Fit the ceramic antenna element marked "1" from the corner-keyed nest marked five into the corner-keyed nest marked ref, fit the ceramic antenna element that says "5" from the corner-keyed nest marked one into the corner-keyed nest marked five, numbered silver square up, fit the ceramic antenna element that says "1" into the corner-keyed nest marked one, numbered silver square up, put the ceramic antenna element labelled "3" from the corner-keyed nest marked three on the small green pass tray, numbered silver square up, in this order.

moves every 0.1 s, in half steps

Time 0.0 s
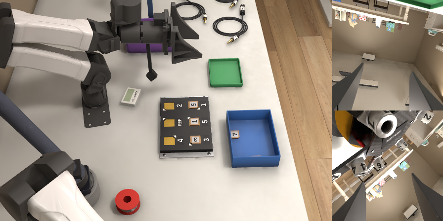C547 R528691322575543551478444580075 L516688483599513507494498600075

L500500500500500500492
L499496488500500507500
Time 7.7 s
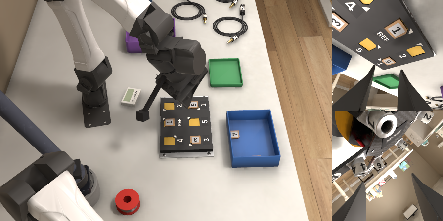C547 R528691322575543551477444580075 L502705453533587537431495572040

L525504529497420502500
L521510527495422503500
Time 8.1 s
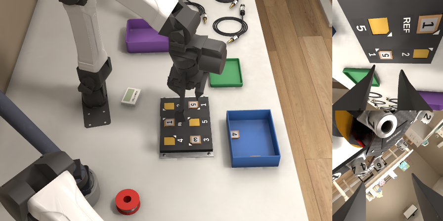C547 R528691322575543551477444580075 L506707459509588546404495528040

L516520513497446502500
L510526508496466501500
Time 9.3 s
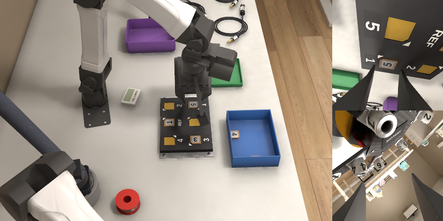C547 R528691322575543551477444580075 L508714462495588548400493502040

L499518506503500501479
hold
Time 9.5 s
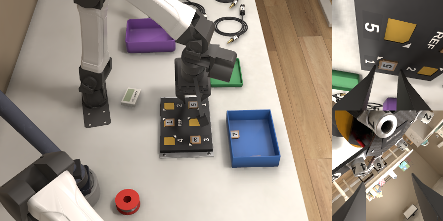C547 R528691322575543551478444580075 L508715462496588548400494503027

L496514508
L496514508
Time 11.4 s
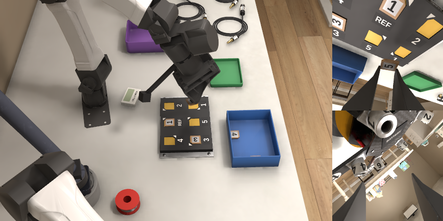C547 R528691322575543551477444580075 L510705454543590510476500597024

L502498482496578501500
L500502483495578503500
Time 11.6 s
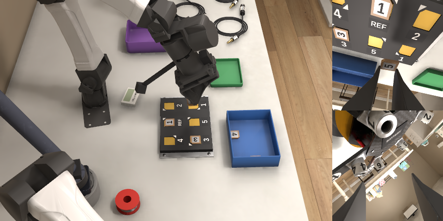C547 R528691322575543551478444580075 L510705452542591498503501600024

L498504482496578505500
L500506483497576507500
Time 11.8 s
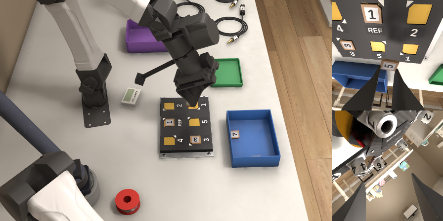C547 R528691322575543551477444580075 L509706450539591486529502596024

L504506481497578507500
L504504481496578505500
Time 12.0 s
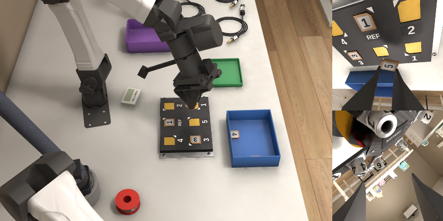C547 R528691322575543551477444580075 L509707449531592476553504585024

L501504480495578503500
L497506478495580503500
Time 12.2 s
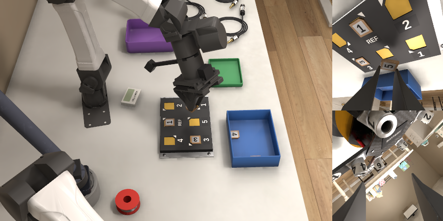C547 R528691322575543551478444580075 L509707447523592468573505568024

L496506476498580504500
L497506478499576506500
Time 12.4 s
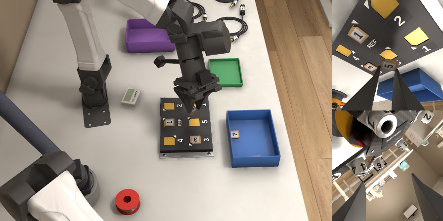C547 R528691322575543551477444580075 L508708445512592463589506545024

L498506479499572506500
L496510481498564504500
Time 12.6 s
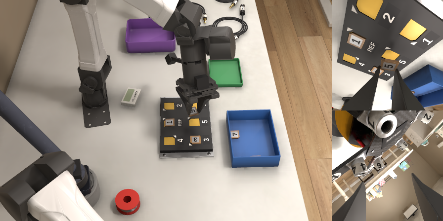C547 R528691322575543551477444580075 L508709444502593462597508522024

L496514483498550504500
L498522487498532501500
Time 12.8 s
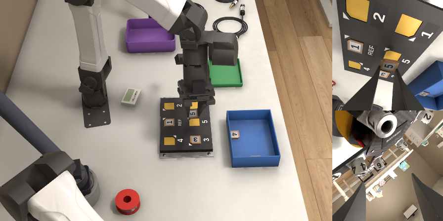C547 R528691322575543551478444580075 L508710443494592462600508505024

L500528490498516501500
L500522493
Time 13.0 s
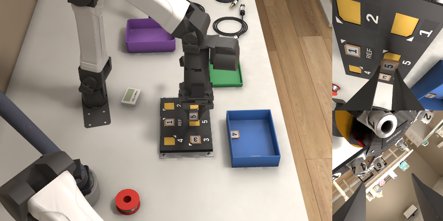C547 R528691322575543551477444580075 L508712442492593463600508499024

hold
hold
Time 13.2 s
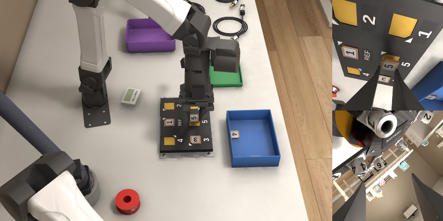C547 R528691322575543551478444580075 L508713442492593463600508499024

hold
L496514501498504504500
L498520504
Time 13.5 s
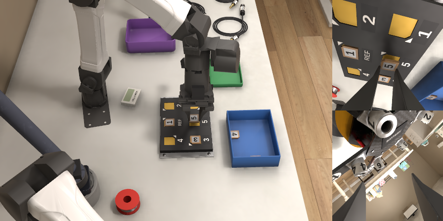C547 R528691322575543551477444580075 L509713442492593463600508498024

L497520502
L500516500
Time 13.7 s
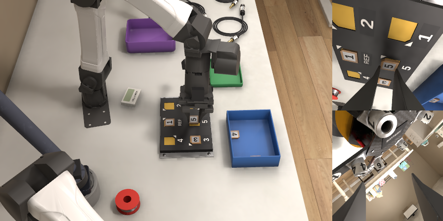C547 R528691322575543551478444580075 L508715443491592463600509497024

L509508496497500499500
L517504493
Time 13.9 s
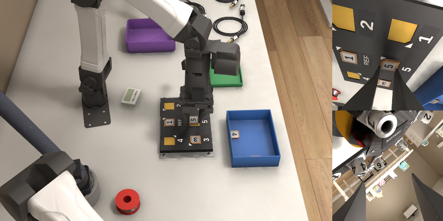C547 R528691322575543551477444580075 L508715443491592463600509497024

L520504486
L518504480498500497500
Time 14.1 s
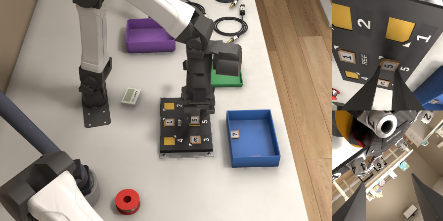C547 R528691322575543551478444580075 L509715442490592463599510497024

L511500473495500493500
L505498468493502493500
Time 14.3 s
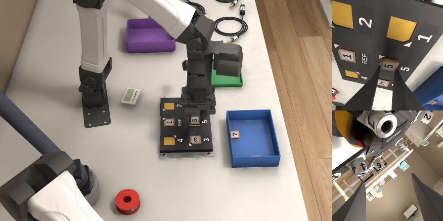C547 R528691322575543551477444580075 L509715441490593463600510498024

L507500478488502489500
L510502483481502486500
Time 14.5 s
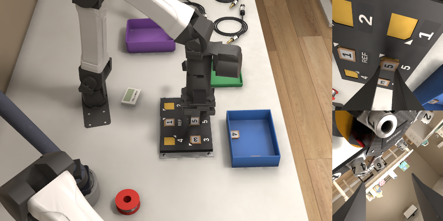C547 R528691322575543551478444580075 L509715441491593464600509498024

L508504490478502486500
L504506495479502487500
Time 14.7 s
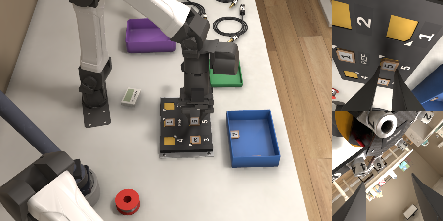C547 R528691322575543551478444580075 L509715441495591459600505498024

L503506493483502490500
L503504493
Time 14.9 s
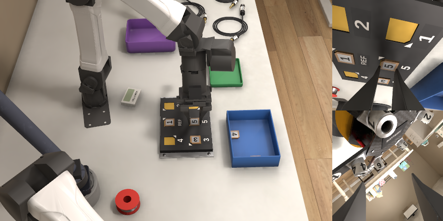C547 R528691322575543551477444580075 L509715442497589455600502498024

hold
hold
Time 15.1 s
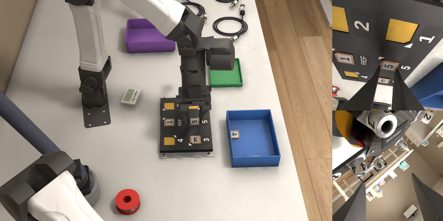C547 R528691322575543551477444580075 L509715442498589455600501498024

L503504493496502498516
hold
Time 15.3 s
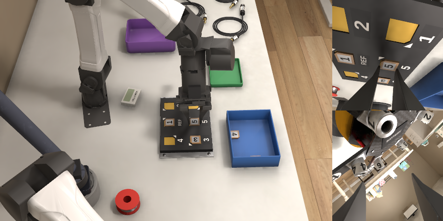C547 R528691322575543551478444580075 L509715441498589455600501497035

hold
hold
L495490496
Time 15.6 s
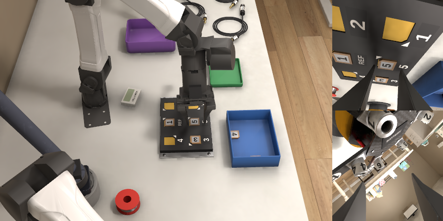C547 R528691322575543551478444580075 L510715441499589455600500498040

L492464496498500501500
L472450498501500502500
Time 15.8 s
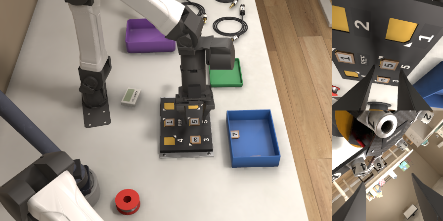C547 R528691322575543551478444580075 L508714441497589455600502497040

L445454501503500501500
L431474501
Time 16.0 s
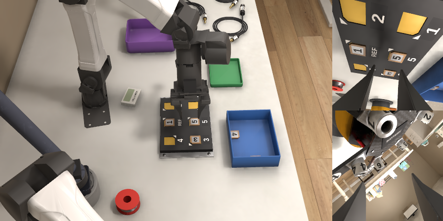C547 R528691322575543551477444580075 L504709442497590456600502498040

L431500501502500499500
L445518501503498501500
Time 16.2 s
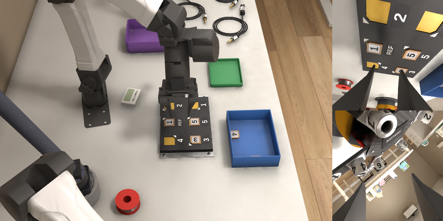C547 R528691322575543551478444580075 L498709441498589455600501497040

L465528502505498504500
L482526502
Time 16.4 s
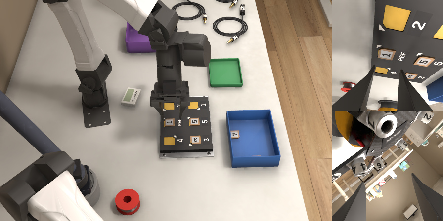C547 R528691322575543551477444580075 L494711441496590456600503498040

hold
hold
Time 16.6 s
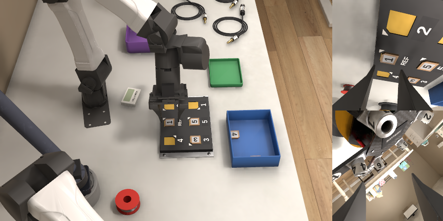C547 R528691322575543551477444580075 L493713441496590456600503498040

hold
L501508502
L503514501502500496500
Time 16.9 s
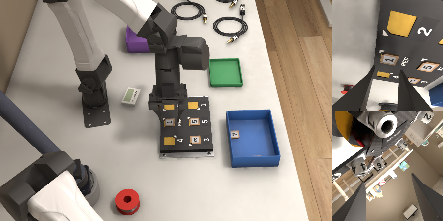C547 R528691322575543551478444580075 L493713441496590456600503498040

L499520503
L495524503503500501500
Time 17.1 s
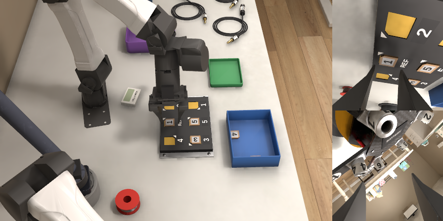C547 R528691322575543551477444580075 L493714441497590456600502497040

L495520503
L498516501
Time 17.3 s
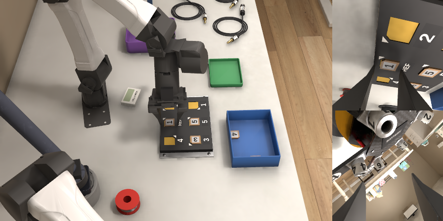C547 R528691322575543551478444580075 L493715441496590456600503497040

L498514501503498501479
L498512504
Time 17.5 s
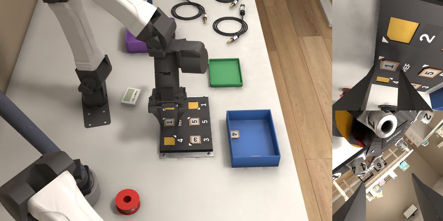C547 R528691322575543551478444580075 L493715441497590457600503498040

hold
hold
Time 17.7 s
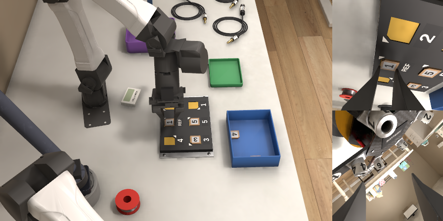C547 R528691322575543551478444580075 L493715441497590456600503498024

hold
L497512502503502501492
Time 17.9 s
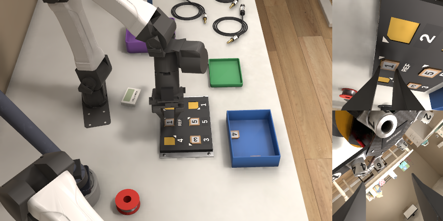C547 R528691322575543551478444580075 L493715441497590456600503498024

hold
hold
L501482504502494499500
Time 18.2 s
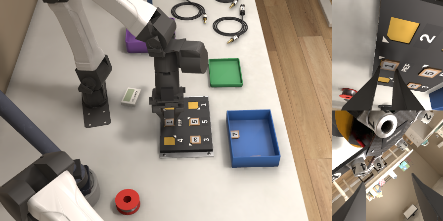C547 R528691322575543551478444580075 L493715441497590456600503498024

L506458505501482497500
L514454510502460496500
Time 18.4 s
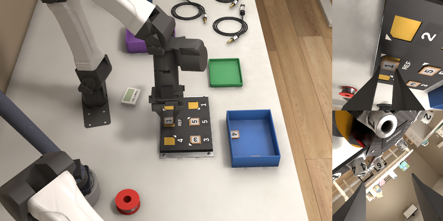C547 R528691322575543551478444580075 L493713442498590457600503503024

L522468514503438493500
L524478517502424492500
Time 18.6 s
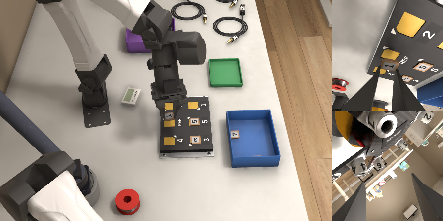C547 R528691322575543551477444580075 L494710443507591458598503522024

L523482516502422492500
L517488518502422496500
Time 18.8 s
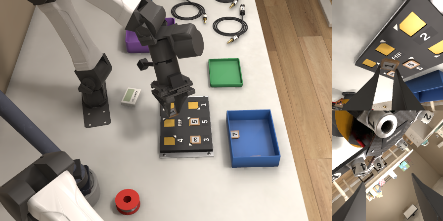C547 R528691322575543551478444580075 L496708444520590462588500547024

L517490518503424498500
L520488515504424495500
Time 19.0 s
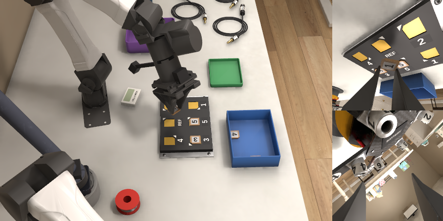C547 R528691322575543551477444580075 L498707446529590469573500568024

L525484515503422493500
L520488518502422496500
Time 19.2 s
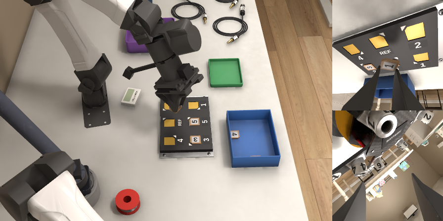C547 R528691322575543551477444580075 L499706447536591479553498585024

L516494523504422499500
L516494520506422501500
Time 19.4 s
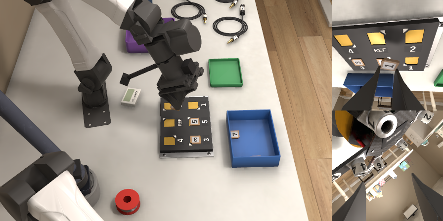C547 R528691322575543551478444580075 L500706450540591491528497596024

L518494519506422501500
L516494520504422499500
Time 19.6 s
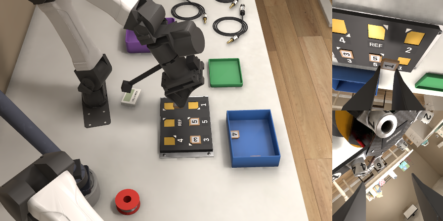C547 R528691322575543551477444580075 L502706452541591503501496600024

L515498521506422501500
L513500523506420501500
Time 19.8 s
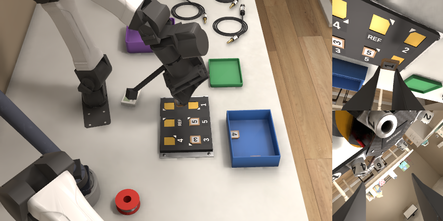C547 R528691322575543551478444580075 L503706454538591515475495597024

L512502521506422501500
L512502521504420502500
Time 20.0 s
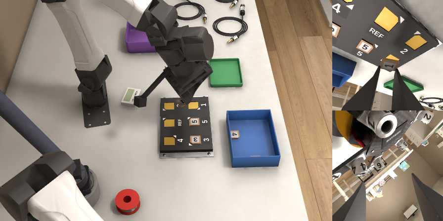C547 R528691322575543551477444580075 L504706455532591525451494587024

L515502521504420502500
L513504523504420502500
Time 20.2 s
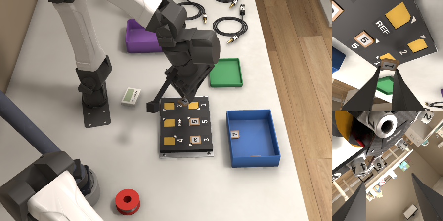C547 R528691322575543551477444580075 L505706457523591533429493570024

L510506522504422502500
L507508517501422504500
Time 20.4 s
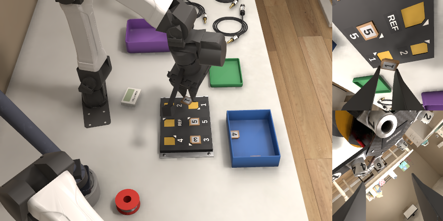C547 R528691322575543551478444580075 L506707459513591539413491549024

L506510513499428506500
L508512509498438504500
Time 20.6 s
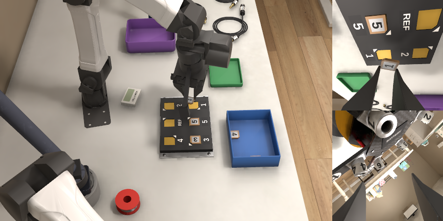C547 R528691322575543551477444580075 L506708460502591541404490526024

L509514506499448503500
L505522504498466501500
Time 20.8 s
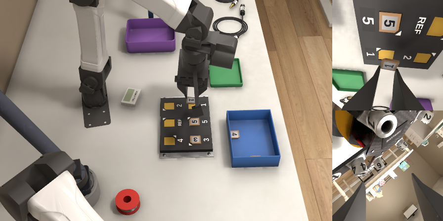C547 R528691322575543551478444580075 L507709461494591540401490508024

L503528501498482501500
L499524498
